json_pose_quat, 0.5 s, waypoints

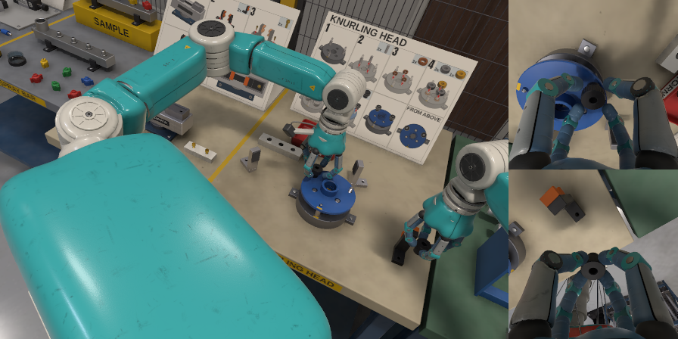R 460 -184 135, 0 -1 -100, -83 -56 1, 21, tips 0 -17 123, 17 0 123, 0 17 123, -18 0 123. L 475 92 90, 1 0 -100, -10 99 0, 35, tips 0 24 123, 24 0 123, 0 -25 123, -25 0 123. Base. Camera -79 -217 681, 52 47 -72, 76 -64 13
{"right": {"position": [0.460, -0.184, 0.135], "rotation": [0.004, 0.883, -0.469, 0.001], "gripper": 0.021, "thumb": [0.000, -0.017, 0.123], "index": [0.017, 0.000, 0.123], "middle": [0.000, 0.017, 0.123], "ring": [-0.018, 0.000, 0.123]}, "left": {"position": [0.475, 0.092, 0.090], "rotation": [0.004, -0.052, 0.999, -0.002], "gripper": 0.035, "thumb": [0.000, 0.024, 0.123], "index": [0.024, 0.000, 0.123], "middle": [0.000, -0.025, 0.123], "ring": [-0.025, 0.000, 0.123]}, "base": [0.000, 0.000, 0.000]}

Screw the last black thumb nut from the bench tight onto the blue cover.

{"right": {"position": [0.460, -0.183, 0.136], "gripper": 0.006, "thumb": [0.000, 0.000, 0.113], "index": [-0.008, 0.000, 0.108], "middle": [0.000, -0.007, 0.108], "ring": [0.006, 0.000, 0.109]}, "left": {"rotation": [0.002, -0.033, 0.999, -0.001], "gripper": 0.024, "thumb": [0.000, 0.018, 0.123], "index": [0.018, 0.000, 0.123], "middle": [0.000, -0.017, 0.123], "ring": [-0.017, 0.000, 0.124]}}
